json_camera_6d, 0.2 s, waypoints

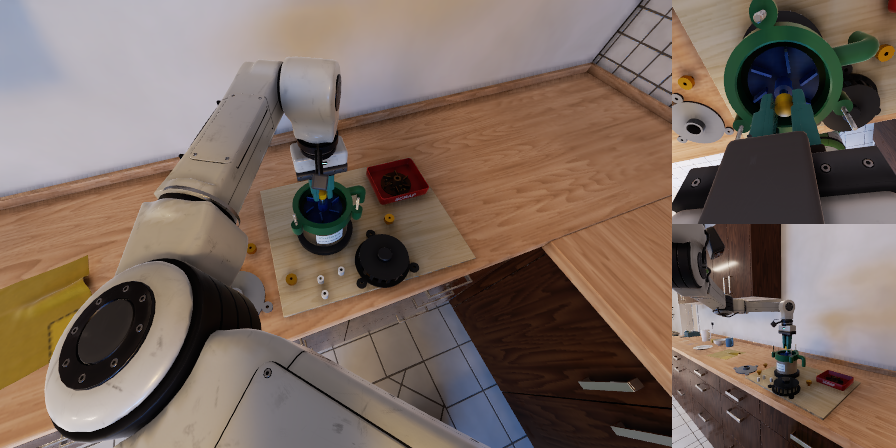R -30 -70 539, 0 52 86, 97 -22 13, 19. Base. Head -14 59. Camera 601, 0 -52 -86
{"arm": {"position": [-0.030, -0.070, 0.539], "rotation": [-0.256, -0.827, 0.501, 0.967, -0.221, 0.129], "gripper": 0.019}, "base": [0.000, 0.000, 0.000], "head": [-0.250, 1.026]}

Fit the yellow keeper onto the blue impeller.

{"arm": {"position": [-0.031, -0.067, 0.544], "rotation": [-0.256, -0.827, 0.500, 0.967, -0.220, 0.130], "gripper": 0.000}, "base": [0.000, 0.000, 0.000], "head": [-0.248, 1.025]}
